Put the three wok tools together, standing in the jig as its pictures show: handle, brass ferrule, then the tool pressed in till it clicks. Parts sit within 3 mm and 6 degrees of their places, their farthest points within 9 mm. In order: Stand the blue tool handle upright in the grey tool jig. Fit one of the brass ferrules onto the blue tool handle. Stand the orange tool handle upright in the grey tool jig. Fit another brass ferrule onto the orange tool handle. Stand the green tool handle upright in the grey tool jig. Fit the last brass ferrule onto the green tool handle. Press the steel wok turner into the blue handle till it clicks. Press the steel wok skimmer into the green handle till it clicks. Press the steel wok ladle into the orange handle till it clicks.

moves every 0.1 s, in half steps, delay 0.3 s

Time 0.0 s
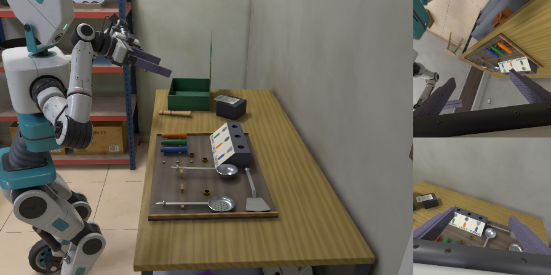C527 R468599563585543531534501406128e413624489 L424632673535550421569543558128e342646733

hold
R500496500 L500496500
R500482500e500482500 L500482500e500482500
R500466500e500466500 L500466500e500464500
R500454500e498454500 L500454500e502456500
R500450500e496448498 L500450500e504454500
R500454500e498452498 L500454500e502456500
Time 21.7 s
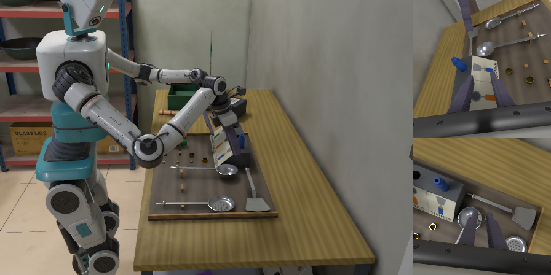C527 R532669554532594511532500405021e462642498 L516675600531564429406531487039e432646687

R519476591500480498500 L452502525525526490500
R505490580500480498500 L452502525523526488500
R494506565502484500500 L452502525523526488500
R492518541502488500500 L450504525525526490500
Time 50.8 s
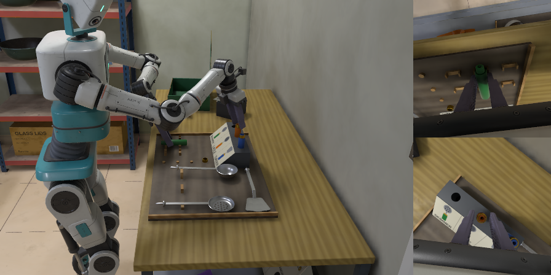C527 R537671609528594519556500417036e474632540 L468697615542591502493501600024e439633688

R483468488 L502450500496496502500
R472468481502500498500 L504432500492492503500
R453480466502500496500 L508432501484484505500
R431498452504500496500e489530421 L512438501479478508500e494476523
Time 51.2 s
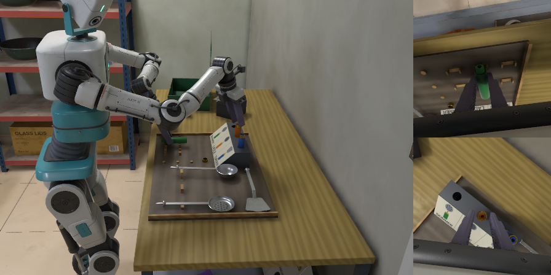C527 R536668608528594519556500417036e474631540 L468693615542591502492501600024e439632688

R421518447504500496500 L514446501475476508500e488482525
R419534445504500496500 L518450500475474508500e486488525
R419546445504500498500 L520454502475474508500e486490523
R423552447504500498500 L524456502475474508500
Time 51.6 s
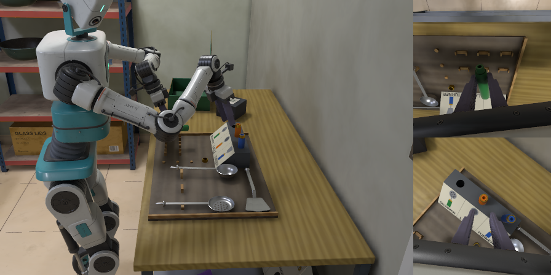C527 R524665599532592521556499417036e473635528 L470678615537593495479514597024e439627692

R429558452504500496500 L526460504475474508500
R438562458 L529462505475476508500
R459554472502500498500 L531462505475476508500
R479540486502500498500 L535464505475474508500
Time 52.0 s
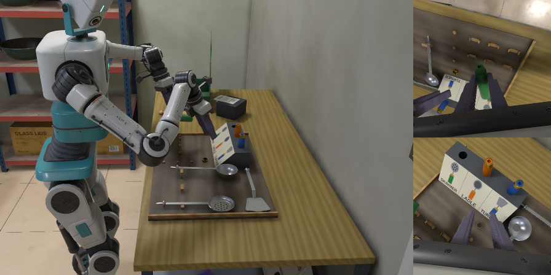C527 R505676586537590524556500417036e460649505 L475667616533593482456532584024e435624698

R491526495 L537466507475474508500
R500514500500500500500 L539468508474474506500
L539472508474474506500
L539474508475476508500
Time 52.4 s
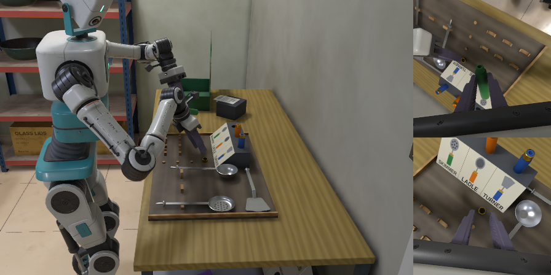C527 R499685582538589525556500417036e454652498 L482660617531591471441542569024e433624701

L543474508475476508500
L545476508475474508500
L543480510475474508500
L545482510474474506500
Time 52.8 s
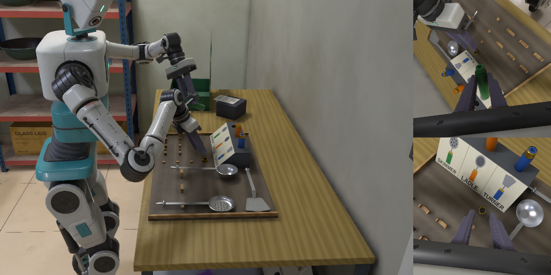C527 R499686582538589526556500417036e453653497 L490653619532586460427549546024e430625703

L545482510472474507500
L545486510473476509500
L547490512475476508500
L547492510475474508500
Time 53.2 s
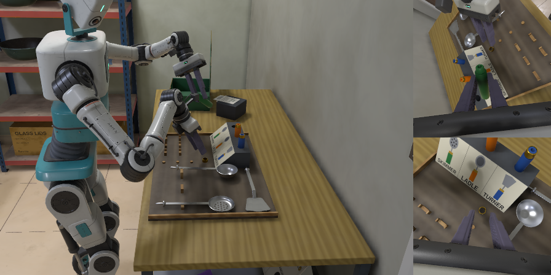C527 R499686582538589526556500417036e453653497 L500649621536579450416551520024e429627703

L547494510475474508500
L545496512475474508500
L545500512475474508500
L545504510475474508500
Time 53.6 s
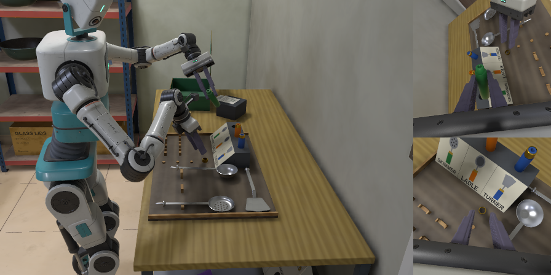C527 R499686582538589526556500417036e453653498 L512647624542569441411545490024e428631702

L543508510475474508500
L541510512474474506500
L539514512474474506500
L537516511475476508500
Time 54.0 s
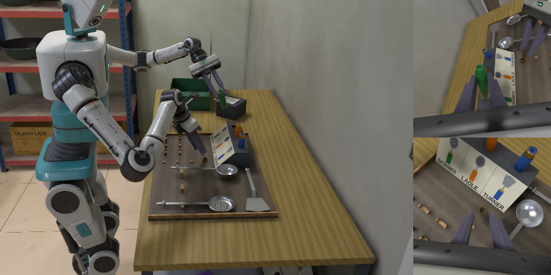C527 R499686582538589526556500417036e453653498 L521647626549561438413536467024e427634701

L533522509475476508500
L529526507475474508500
L525528508475474508500
L521530506477476508500
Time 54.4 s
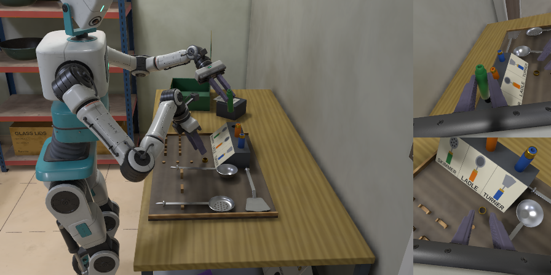C527 R499686582538589526556500417036e453653498 L530651628557552437419522445024e426639699

L514534505480480506500
L508536503484486505500
L504530502492492503500
L502520500498496500500
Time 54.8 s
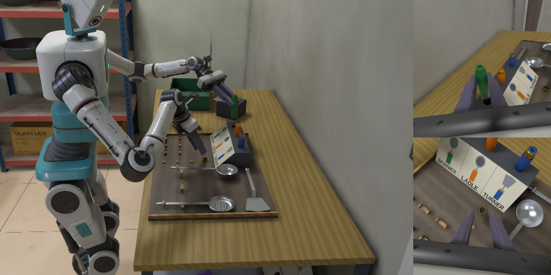C527 R499686582538589526556500417036e453653498 L535657630566544439431505428024e423646697

L500512500
hold
hold
hold
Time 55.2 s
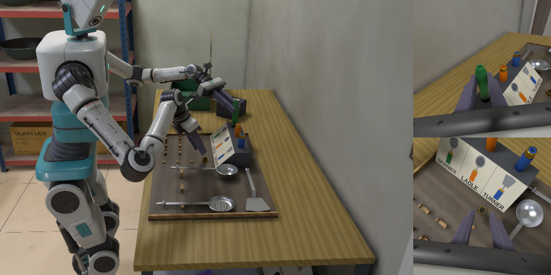C527 R499686582538589526556500417036e453653498 L536663630569542441435500424024e420650696

R504508502 L500502500
R509518505 L500506502498500502500
R515530509498500502500 L500512502
R519540510498500504500 L500516500
R519538510 L500522500
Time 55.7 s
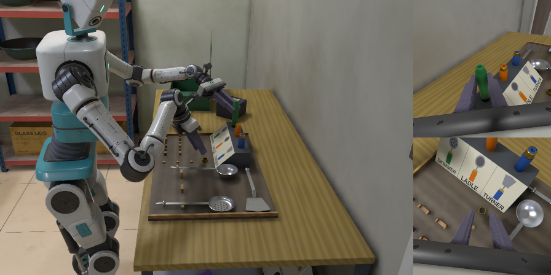C527 R500688582538589526556500417036e453654498 L536664630569542441435500424024e420650695

R513532509 L500526500
R509522507 L500532500
R506514503 L500538498
L500538500
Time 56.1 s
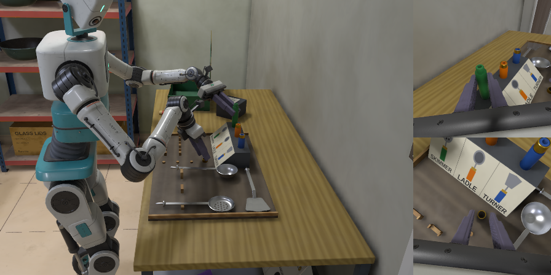C527 R503695584536590525556500417036e453655500 L536667630568542441435499424024e420651695

L500534500
L500526500
R500500502 L500518500
L500510500
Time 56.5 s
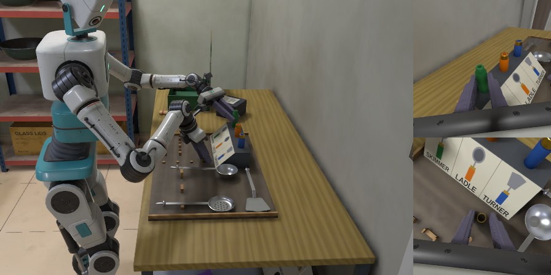C527 R505698585536590525556500417036e452656501 L536676630568542440435499424024e418655693

hold
hold
R500500500500500500464 L500502500502500500515
hold
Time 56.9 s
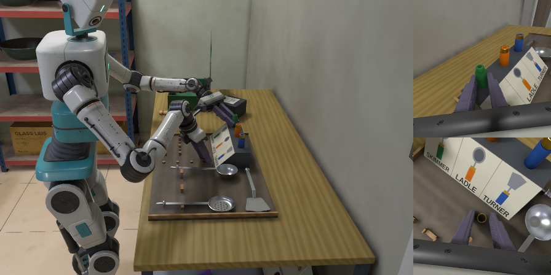C527 R505698585536590525556500417036e452656501 L536680630568542440435499424024e418656692

hold
hold
hold
hold
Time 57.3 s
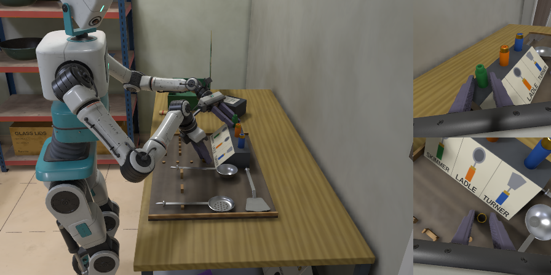C527 R505698585536590525556500417036e452656501 L536680630568543441435500424039e418655692

hold
hold
hold
hold
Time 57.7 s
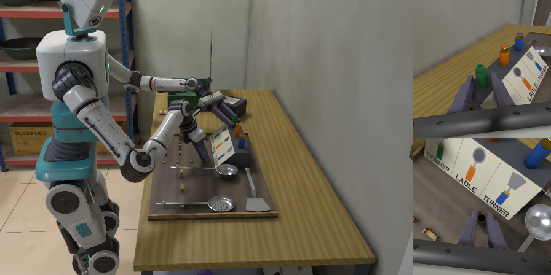C527 R505698585536590525556500417021e452656501 L536680630568543441435500424039e418655692

hold
R500488500 L491494507
R500474502 L479488516
R505458510500498500500 L465480531e469486539
R514442521500496500500 L450474545
R526432540500492500500 L433472558
R537428557500488500500 L422472566
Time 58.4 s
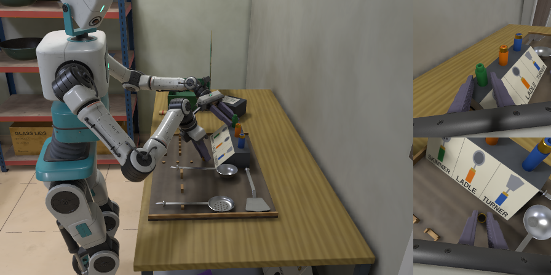C527 R505696586536590525556500417021e453655501 L534679632568543441435500424039e416655694

R545430568500488498500 L420474568
R549436574500490498500 L418478568498502500500
R551444578502490498500 L418480568
R554448579502488498500 L418480568
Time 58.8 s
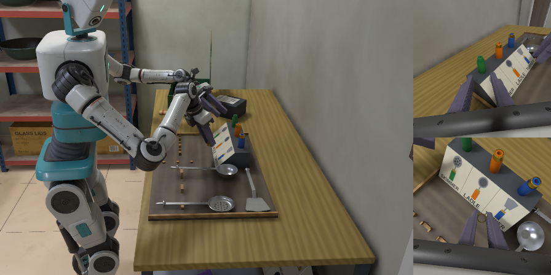C527 R511679596535590528562500421021e465647515 L517672646569543441435500424039e397648710

R556454581502488496500 L420480568
R556462583502488496500 L424480565
R554474579502488496500 L435482554
R551486572502490496500 L450486543e449450511
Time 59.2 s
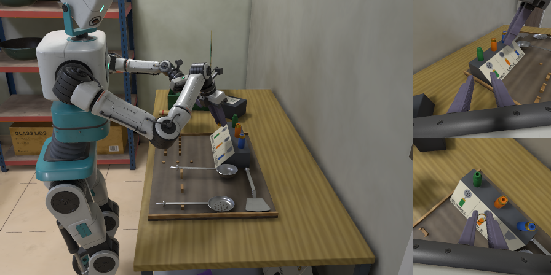C527 R521668611533590530567500426021e471639528 L501668659568543441435500424039e382640718

R535502549502492498500 L467490531500500500500
R519514526502494498500 L480494518
R509518509 L491496507
R504516502
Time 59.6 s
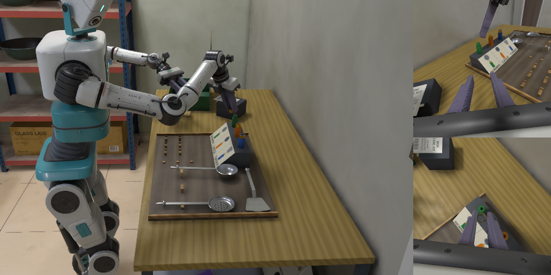C527 R533662629531589533574499433021e474627546 L486664671568543441435500424039e367626722

hold
hold
hold
R502506498498500502500
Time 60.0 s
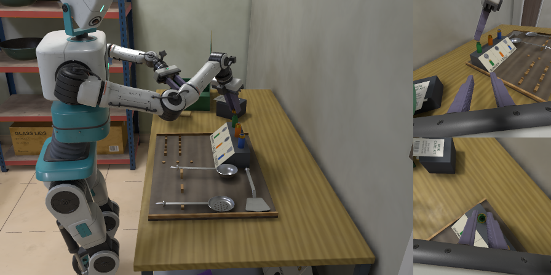C527 R535665632531589535576499435021e474627549 L483663673568543441434500424039e364623722

R504514498496500504500
R504516500
R502514500
R500518500
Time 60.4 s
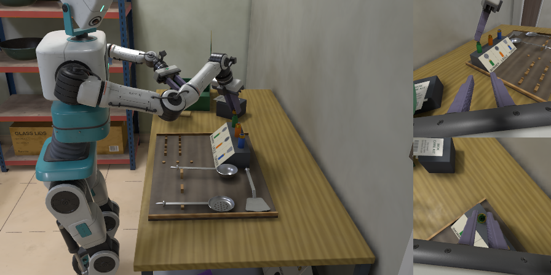C527 R535666632530589534576500435021e473626550 L484663673568543441434500424039e364623722

R500524500
R500532500498500502500
R500538498
R500540496496500504500
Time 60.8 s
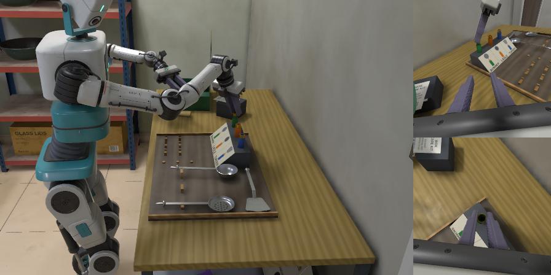C527 R536668632530589534576500435021e473627551 L483663673568543441435500424039e364623722

R500536496
R500538496
R500538496
hold
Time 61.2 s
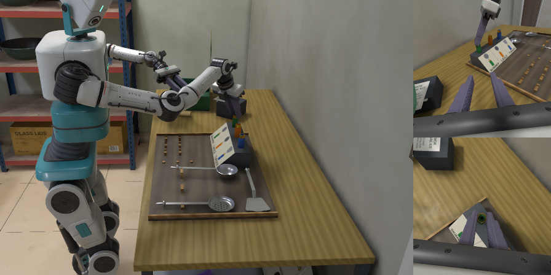C527 R536671633530589534576500435021e473628551 L483663673568543441435500424039e364623722

hold
R499528494
R499518494496502504500
R500510496
R498504496498500502500
hold
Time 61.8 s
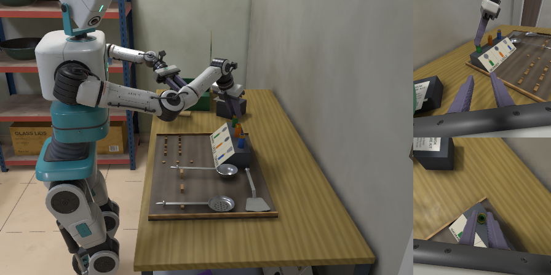C527 R536671633530589534576500435021e473628551 L483663673568543441435500424039e364623722

R500502498
hold
hold
R500502498500500500515
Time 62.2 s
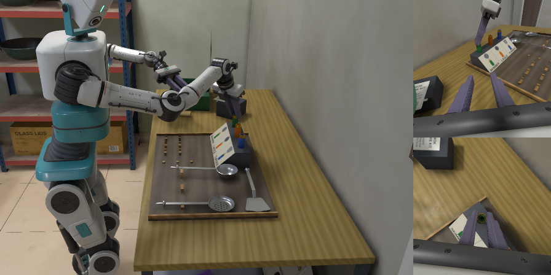C527 R536671632529589534576500435021e473628550 L484663673568543441435500424039e364623722

hold
hold
R500502500
hold
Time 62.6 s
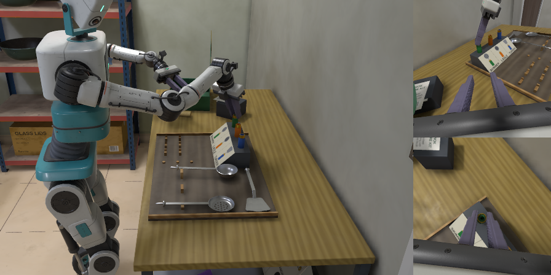C527 R536671632529590534576500435021e473628550 L484663673568543441434500424039e364623722

hold
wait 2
R498490496
R493478491e503500494
R492464479500496500500e504500482
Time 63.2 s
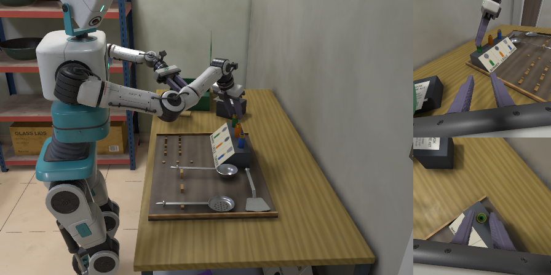C527 R536671632529590534576500435036e473628550 L484663673568543441435500424039e364623722

R490456463500490500500
R494450438500482500500
R500452418500476500494
R505462405500474500500
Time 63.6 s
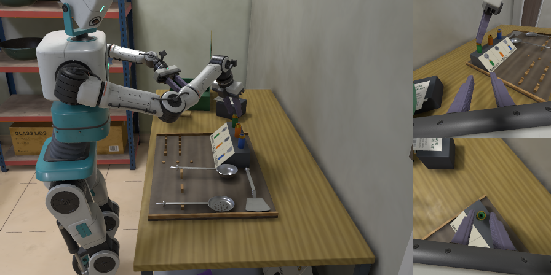C527 R535667630529590534577500436036e474628548 L484663673568543441435499424039e364623722

R509474401500476500500
R511490399500476500500
R512504396500476500500
R515518398500476500500e488512441
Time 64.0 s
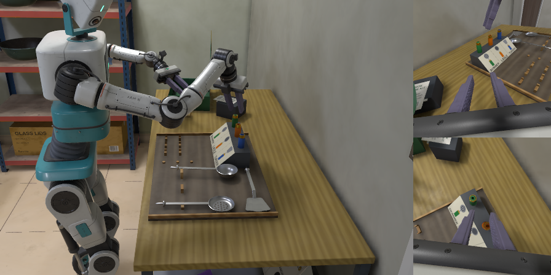C527 R535656613524589538586499449030e476627533 L484663673568543441434499424039e364623722

R515528400500476500500
R515538404498476500500
R516546408498478500500
R514556412500478500500
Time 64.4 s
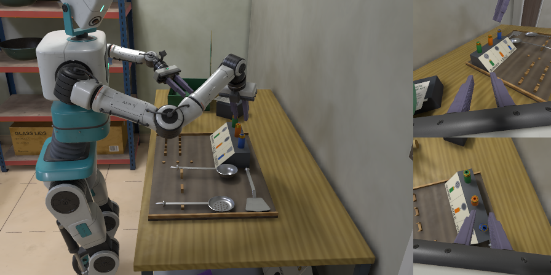C527 R538656590517589543594499466030e474628517 L484663673568543441434500424039e364623722

R514564418500476498500
R513570426500476498500
R512572437500476500500
R510562455500480498500
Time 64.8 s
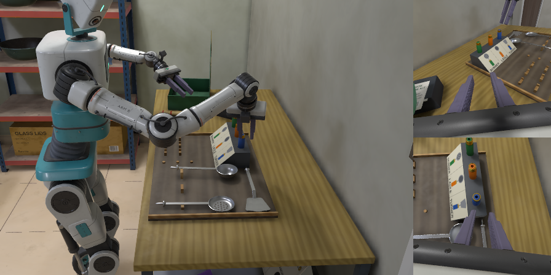C527 R541667569509589545599499483030e471630507 L484663673568543441435499424039e364623722

R506546475500484498500
R501530490498488498500
R500514500498494498500
hold
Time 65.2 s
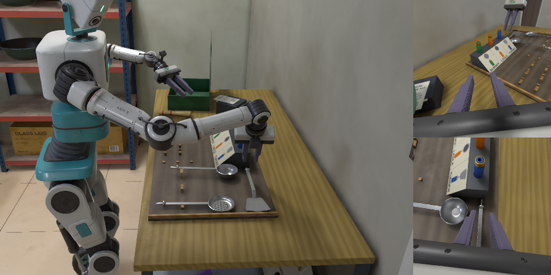C527 R544682555501588547600498500030e470631506 L484663673568543441435500424039e364623722

hold
R502500500500500500500
hold
R500500500
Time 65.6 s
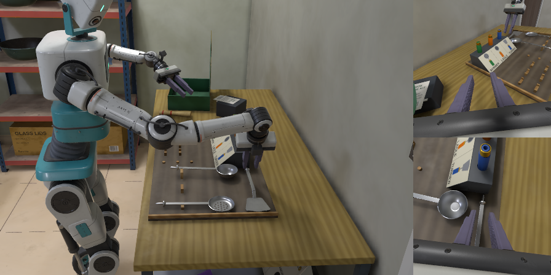C527 R544686554499589546600497506030e471631507 L484663673568543441435500424039e364623722

hold
R500508504
R499518508498500502500
R499532516498500504500
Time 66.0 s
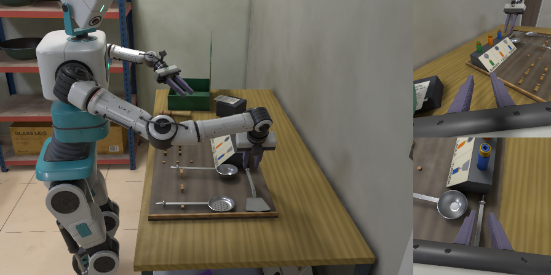C527 R544686554499589546600497506030e471631508 L484663673568543441435500424039e364623722

R500540522498500504500
R500542520
R499534516498500500500
R499524512
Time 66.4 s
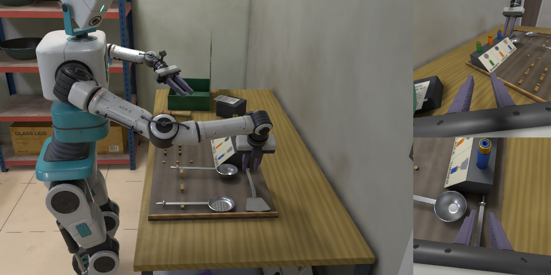C527 R544691557497589545600500506030e472631510 L484663673568543441435500424039e364623722

R501514508
R500506502
hold
R500500500
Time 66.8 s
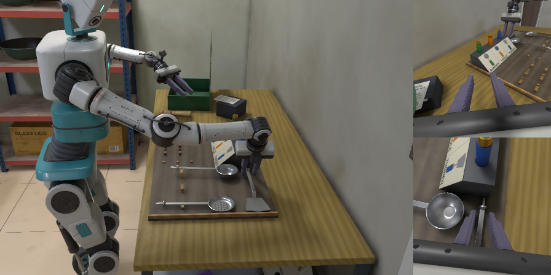C527 R544698560497590544600500506030e472633515 L484663673568543441435500424039e364623722

R500500500500500500470
hold
hold
hold
hold
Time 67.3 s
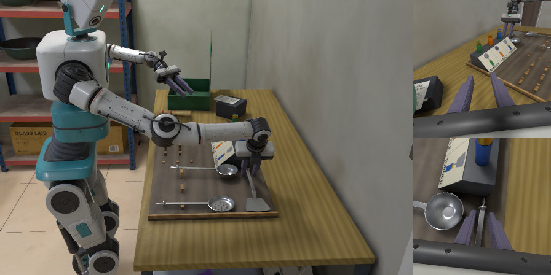C527 R544698560497590544600500506022e472633515 L484663673568543441435500424039e364623722

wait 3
R500488500
R500474500500498498500
R500460498493494493500
R500454498487488487500
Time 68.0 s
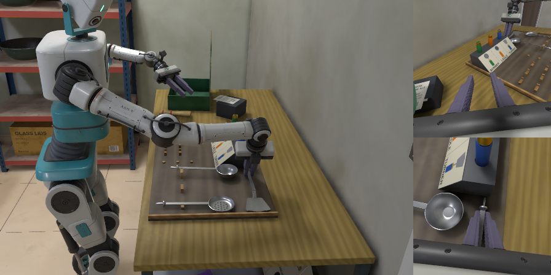C527 R544698560497590544600500506011e472633515 L484663673568543441435500424039e364623722

R500458500482482482500e499496484
R502464500480478480500e495500488
R502470498480478478500e497498486
R502472500480478478500e494494482
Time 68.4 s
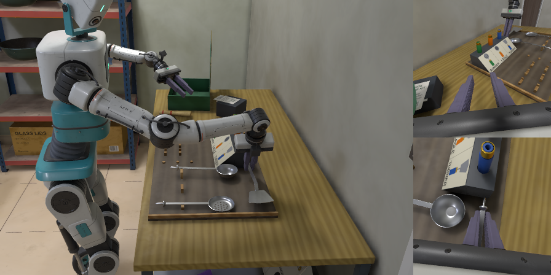C527 R544691560500592540599495511011e472632511 L484663673568543441434500424039e364623722

R500472502480476478500
R500472502480476478500
R500472504480478478500
R500472504480478478500
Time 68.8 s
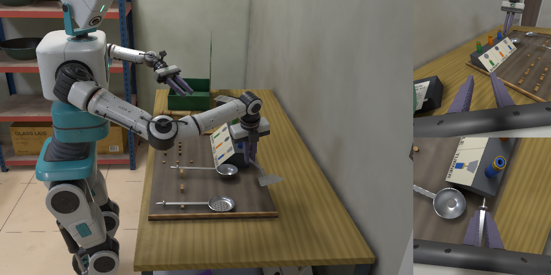C527 R544683560512596525593480532011e471631507 L484663673568543441434500424039e364623722

R500470504480478478500
R501468506480478478500
R501468508480478478500
R501468510480478478500
